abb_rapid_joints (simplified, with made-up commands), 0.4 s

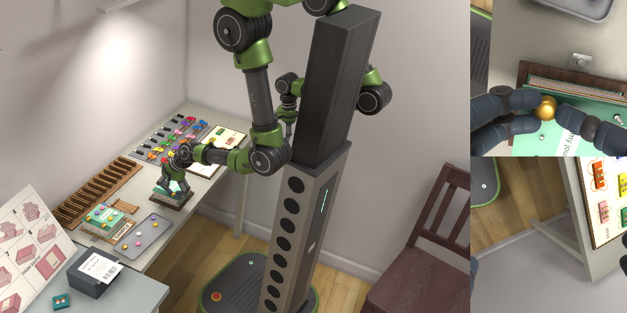R joints 0 -48 132 0 -100 0, 189 -221 189, 41 0 -91, 91 0 41, 126, tips 0 -75 146, 12 74 147, -12 74 147. L joints 0 -28 98 -24 -34 -145, 314 245 54, 0 1 -100, 94 34 0, 10, tips 0 13 128, 12 -14 130, -12 -13 131. Torso joints 834. Base. Camera -586 1140 1179, 47 -66 -59, -78 -62 8
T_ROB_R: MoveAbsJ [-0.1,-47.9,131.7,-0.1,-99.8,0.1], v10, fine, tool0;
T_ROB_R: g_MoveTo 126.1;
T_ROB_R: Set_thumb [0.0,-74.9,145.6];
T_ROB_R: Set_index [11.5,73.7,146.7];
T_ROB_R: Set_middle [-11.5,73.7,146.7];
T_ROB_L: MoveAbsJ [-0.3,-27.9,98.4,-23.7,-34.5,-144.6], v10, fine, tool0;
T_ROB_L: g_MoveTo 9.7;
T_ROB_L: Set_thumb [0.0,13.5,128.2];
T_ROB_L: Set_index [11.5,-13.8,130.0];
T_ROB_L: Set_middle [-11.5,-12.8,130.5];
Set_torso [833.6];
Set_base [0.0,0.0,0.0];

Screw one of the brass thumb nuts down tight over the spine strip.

T_ROB_R: Set_index [11.5,73.6,146.8];
T_ROB_R: Set_middle [-11.5,73.6,146.8];
T_ROB_L: MoveAbsJ [-0.2,-27.9,98.2,-23.5,-34.1,-144.5], v10, fine, tool0;
T_ROB_L: g_MoveTo 17.5;
T_ROB_L: Set_thumb [0.0,18.1,128.6];
T_ROB_L: Set_index [11.5,-18.4,130.2];
T_ROB_L: Set_middle [-11.5,-17.3,130.6];
